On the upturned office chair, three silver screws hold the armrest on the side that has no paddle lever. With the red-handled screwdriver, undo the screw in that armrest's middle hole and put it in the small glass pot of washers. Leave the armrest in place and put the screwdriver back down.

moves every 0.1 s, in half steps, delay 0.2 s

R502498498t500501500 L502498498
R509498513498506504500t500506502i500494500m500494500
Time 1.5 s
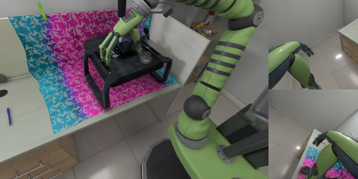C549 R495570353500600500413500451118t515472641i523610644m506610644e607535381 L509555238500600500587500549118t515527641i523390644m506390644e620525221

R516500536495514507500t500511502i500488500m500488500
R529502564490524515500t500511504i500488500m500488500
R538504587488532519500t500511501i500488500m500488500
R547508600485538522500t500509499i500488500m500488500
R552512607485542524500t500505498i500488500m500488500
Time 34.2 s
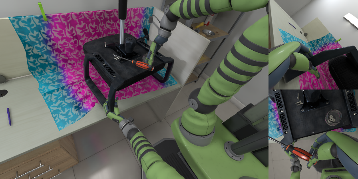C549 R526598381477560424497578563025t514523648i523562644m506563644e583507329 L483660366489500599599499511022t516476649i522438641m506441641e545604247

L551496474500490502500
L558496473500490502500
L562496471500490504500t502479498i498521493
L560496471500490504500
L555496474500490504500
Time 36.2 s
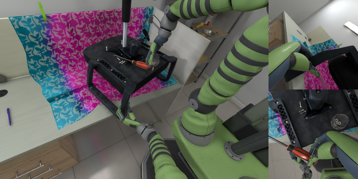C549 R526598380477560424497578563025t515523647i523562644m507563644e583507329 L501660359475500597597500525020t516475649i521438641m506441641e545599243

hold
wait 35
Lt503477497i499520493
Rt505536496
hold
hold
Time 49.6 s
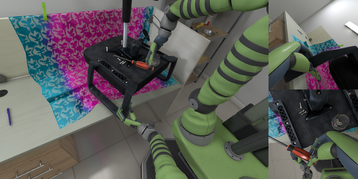C549 R526598381477560424497578563025t515523647i523562644m506563644e583507329 L502660358475500597597499525033t516486648i522436641m506438640e545599243

Lt499521494i501480502m500480502
Lt499518495m500486501
Lt500512496i500495500
hold
L499494488500502502500
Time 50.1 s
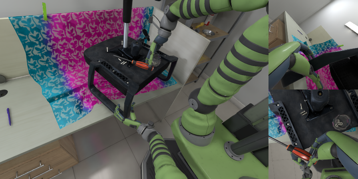C549 R526598381477560424497578563025t515523647i523562644m506563644e583507329 L501660358475500597597499525081t515510643i523413643m506414643e545599243

L496490467t500499499
L497480437500504504500t500497500
L503472406499504506500t500495500
L503452392496508514500t500493501
L500432395495512524500t500492501
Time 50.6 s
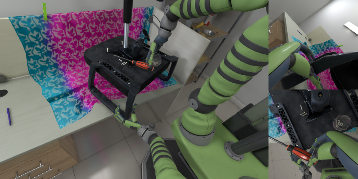C549 R526598381477560424497578563025t515523647i523562644m506563644e583507329 L502659352476500597597500524085t515514642i523413644m506413643e544597237

L500412415492518533500t499497500
L500404434491520541500t500499500i500501500e519418440
L500400450491522545500t500495501i500506500m500506500e521420454
L502402462488522547500t500490501i500512500m500512500e524422467
L505406474490522547500t500499500i500502500m500503500e523432475
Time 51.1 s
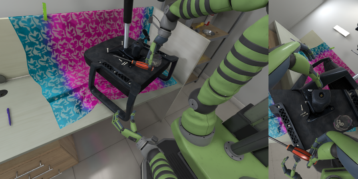C549 R526598380477560424497578563025t515523647i523562644m506563644e583507329 L502644336485501599597521514073t515502644i523415644m506414643e547583222

L508412485490522547500t500490502i500506499m500503499e522438484
L510416497490522547500t500497500i500503500m500503500
L509420505492522547500i500504500
L511424513492520547500t500499500m500500501
L510428517492520547500t500486502i499509499m500504499
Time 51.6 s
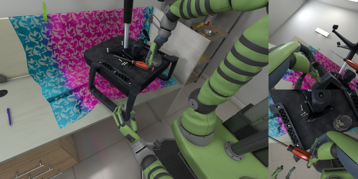C549 R526598381477560424497578563025t515523647i523562644m506563644e583507329 L503629333497506600588547500054t515493646i523424643m506423643e551573219

L511432523492518547500t500501500i500501500m500502500
L511436525494518550500
L513440530494516550500
L514444534494516550500
L514446538494514550500
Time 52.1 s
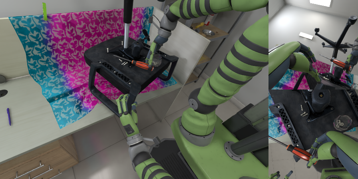C549 R526598381477560424497578563025t515523647i523562644m506563644e583507329 L505616337507512599568572487051t515492646i523426643m506426644e553565222

L515448542496514550500
L517450546496514550500
L520452551496514550500
L520454555496512552500
L522454557496512552500
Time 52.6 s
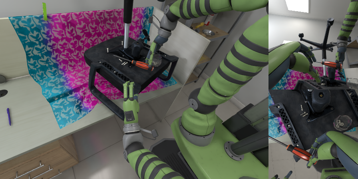C549 R526598381477560424497578563025t515523647i523562644m506563644e583507329 L508606346512520597537590477052t515493646i523426643m506426644e555561230

L521456561496512552500
Rt505536496 L523458563496512550500
L523460565496512548500
L523464563499510546500
L520468557499508544500
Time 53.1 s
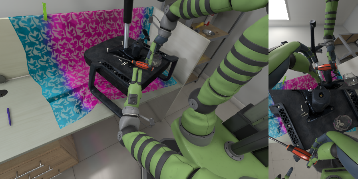C549 R526598381477560424497578563025t515523647i523562644m506563644e583507329 L511599356512526596507596473052t515493646i523426643m506426644e556559237

L518472550500508538500
L516478538498506530500
hold
hold
hold
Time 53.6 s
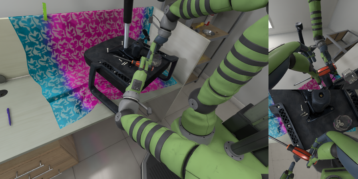C549 R526598381477560424497578563025t516523647i523562644m506563644e583507329 L514595366510531595480594472052t515493646i523426643m506426644e558558247

hold
L506504521t500497500i500503500m500503500
L507512541t500496501i500502500m500501500
L511518560t500485502i499509499m500505499
L510522566t500497500i500501500m500501500
L511518562t500490500i500506499m500505499
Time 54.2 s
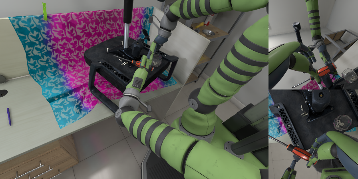C549 R526598380477560424497578563025t516523647i523562644m506563644e583507329 L514595369509531595478593472048t515491646i523428643m506427644e558558249

L508516551t500507499i501497501m500499501
L508510535
Lt500508499i500496501
Lt500504499
Lt500501500i500503500m500503500
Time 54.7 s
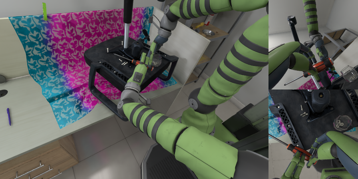C549 R526598381477560424497578563025t516523647i523562644m506563644e583507329 L515599380510531595478593471043t515488647i523430644m506429644e557564257

Li500505500m500506500
Li500505500
Li500505500m500506500
Rt503535496m500488496 Li500505500m500506500
Li500505500m500506500
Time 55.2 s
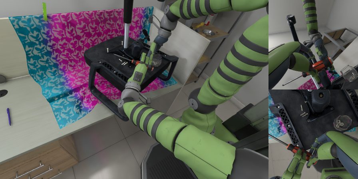C549 R526598381477560424497578563025t516523647i523562644m506563644e583507329 L515599381509531595478593472042t515491646i523434644m506434644e557564258

Li500505500m500506500
Li500501500m500501500
Lt500486502i499508497m500504498
Lt501471501i498515493m499507495
Lt502461499i497522490m499511494
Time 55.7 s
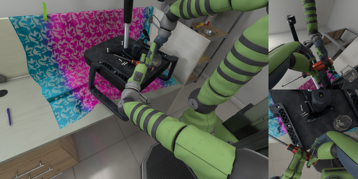C549 R526598381477560424497578563025t516523647i524563644m506563644e583507329 L515599381509531595478593472037t515492646i523439644m506441645e557564258

Lm499512494
Lt503467499i496523490m500513494
Lt503468499
hold
hold
hold
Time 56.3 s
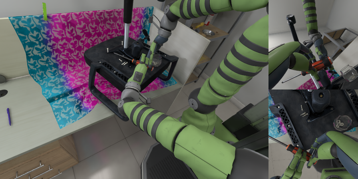C549 R526598381477560424497578563025t515523647i524562644m507563644e583507329 L515599381509531595478593471029t514483648i523439644m506440644e557564258

hold
L502494500
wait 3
R502498498
hold
Lt504470499
L504496498
Rt504530498i497482493m499489496
Rt502512500i499492497m500495498
Rt500499500i500501500m500501500
Rt500499500
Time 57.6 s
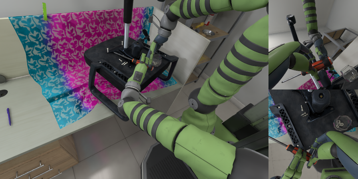C549 R526598381477560424497578563025t515523647i524562644m506563644e583507329 L515599381509531595478593471028t514483648i523439644m506440644e557564258

Rt500499500i500502500m500502500
Rt500499500i500502500m500503500
Rt500496500i500505500m500505500
Rt501489500i500509500m500509500
Rt501485499i499509500m500508500 Lt505471498
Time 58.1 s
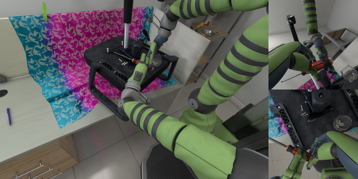C549 R526598381477560424497578563034t514518647i524566644m507568644e583507329 L515599381509531595478593472027t514482648i522439644m506440644e557564258

Rt500491499m499504499
Rt500498499
hold
R504496500t500501500
R510486515
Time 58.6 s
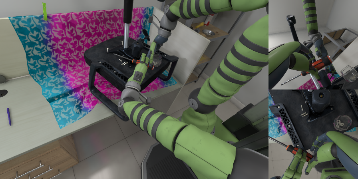C549 R526598381477560424497578563052t515508646i523575644m506574643e583507329 L515599381509531595478593472028t516483648i522439644m506441644e557564258

R516470536i500499499
R524452557505502505500 Lt502471498m499512495
R530436568515502512500
R529434562526504519500
R525440545533504526500
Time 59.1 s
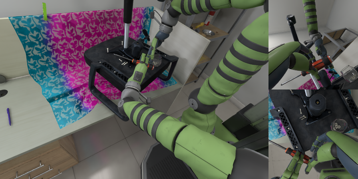C549 R528593388475561425496577564052t515508646i523574643m506574643e583507331 L515599381509531595478593472028t516483648i522439644m506441644e557564258

R517452530537506530500 L494492499501498490500
R510462519538506535500e540508434 L484484500502494480500
R502470514538506539500e545510439 L474476501504490466500t501470499i498522490m500511495
R495476511536504540500e550510450 L466472502505486458500
R487482511531502544500e560510469 L464472502506486452500
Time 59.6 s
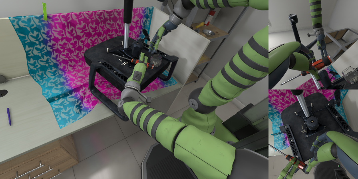C549 R530585395462570439486561578052t515508646i523574643m506574643e588507323 L514597381510530595484595472028t515483647i522439644m505441644e557564258

R482486512527500545500e568510488 L462474502506486450500
R480490514522498549500e578510507 L464478500506486450500
R480492514520496551500e584510526 L466480502506486450500
R482494518516494552500 L468482502506484450500
R479494522512492552500 L467482504506484450500
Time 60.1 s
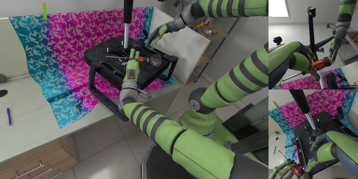C549 R525581398439564453470536588052t515508646i523574643m506574643e603510318 L506592382510523597519595476027t514482648i524439644m506440644e556565255

R477496527508488551500 L467484506506484450500
R472498529504486551500 L467484508506484450500
R466500532500482550500 L469482510506486452500
R458502533496480550500 L471480511506484452500t504472499i496522491
R448500532492480549500e494514650 L470474513506484452500
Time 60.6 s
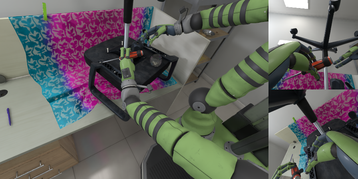C549 R520579403426546451455520587052t515508646i523574643m506574643e616511331 L500589383506516598548586482027t514482648i524439644m506440644e555565254

R438502531490480549500 L472472515504484450500
R429502526488480547500 L472470517504486450500
R423502521489480545500 L474468517504486450500
R422502513489482539500 L476466519506486450500
R425502507492486535500 L476468519506486450500
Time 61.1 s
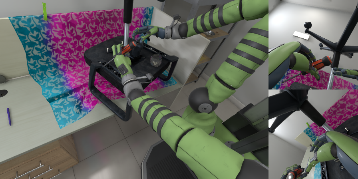C549 R507578408424515437437507577052t515508646i523574643m506574643e612514364 L493584386501511599577564492027t514482648i523439644m506440644e556563254

R445500502493492525500 L477472522506488450500
R468498498496496516500 L477478522506490450500
L477486522508490449500
L481494522508492449500
L479502522510492449500
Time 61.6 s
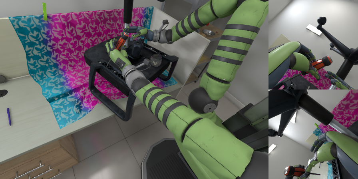C549 R497578409427500432432500573052t515508646i523574643m506574643e598515375 L487579391496507600593536501027t514482648i523439644m506440644e559560257

L479512522510492451500
L479518522509492455500
L482522518509492459500
R502498498 L486520516508494465500
L490518513505494470500
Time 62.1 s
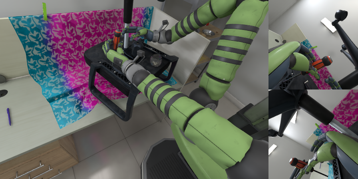C549 R497578409427500432432500573052t515508646i523574643m506574643e597516375 L483581395493502600600504507027t515482648i523439644m506440644e560560263

L493512507504496480500
hold
hold
hold
hold
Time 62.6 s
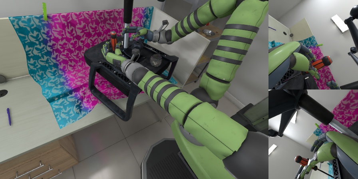C549 R497578409427500432432500573052t515508646i523574643m506574643e597516375 L481584397491500600599491509027t515482648i523439644m506440644e561561266

hold
hold
L500498498
hold
L500500498
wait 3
L504506498500500502500
L506514499498502504500
L506520499
L506522499497502506500
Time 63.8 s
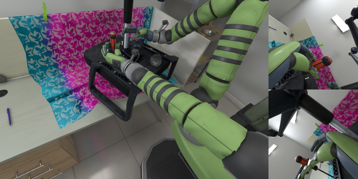C549 R497578409427500432432500573052t515508646i523574643m506574643e597515375 L481584397491500600599491509027t515482648i523439644m506440644e561561266

L506520501
L506518501499502506500
L506512501
L504510498
Li497522491m500511495
